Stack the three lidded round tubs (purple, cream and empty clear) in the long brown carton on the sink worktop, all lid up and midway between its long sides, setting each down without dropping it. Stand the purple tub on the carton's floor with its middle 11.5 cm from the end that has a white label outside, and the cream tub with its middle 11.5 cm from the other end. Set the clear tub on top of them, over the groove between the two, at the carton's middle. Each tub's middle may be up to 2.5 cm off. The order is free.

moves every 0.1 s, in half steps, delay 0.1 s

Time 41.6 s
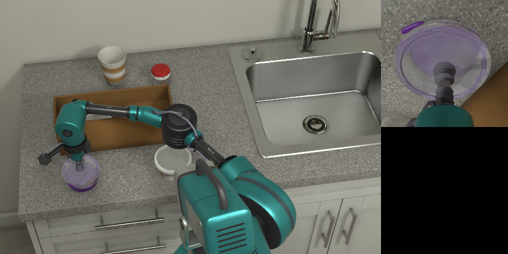C548 R418846528500600500424500565040e488804529

hold
R500502500500500500460
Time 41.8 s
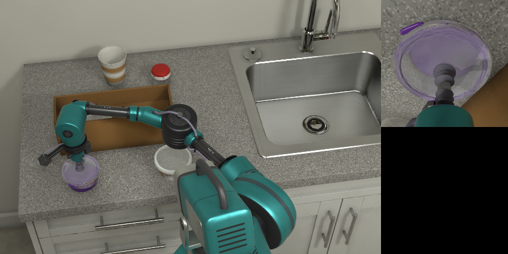C548 R418847528500600500424500565040e488805529

hold
hold
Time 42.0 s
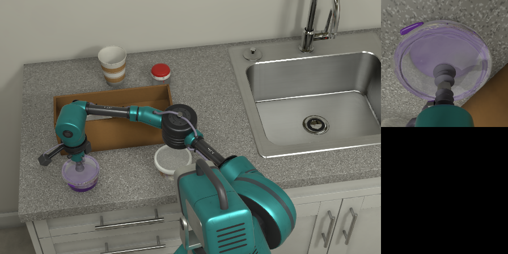C548 R418847528500600500424500565040e488805529

hold
hold
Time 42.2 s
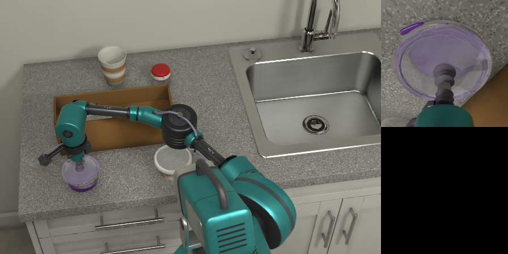C548 R418847528500600500424500565000e488805529

hold
hold
hold
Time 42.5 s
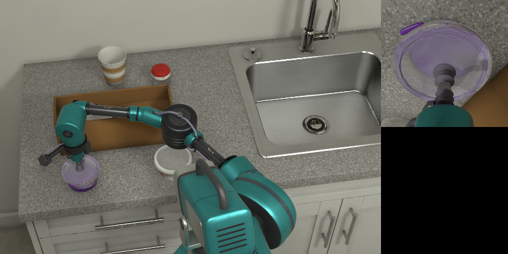C548 R418847528500600500424500565000e488805529

R500482500
R500460500
R498430499
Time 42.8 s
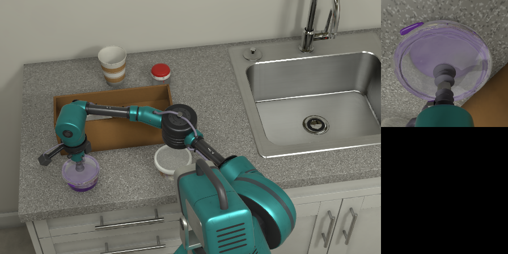C548 R418846528500600500424500565000e488804529

R500408500
R503396503502506501500
